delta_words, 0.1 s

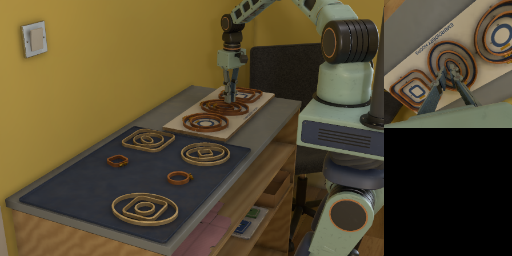R 143 631 1859, -1 100 0, -73 0 -69, 12. Base. Camera 693, 0 38 93, 100 0 0

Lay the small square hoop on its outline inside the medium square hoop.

R left 26 up 20 near 30 ccw 4 open 10 B500500500
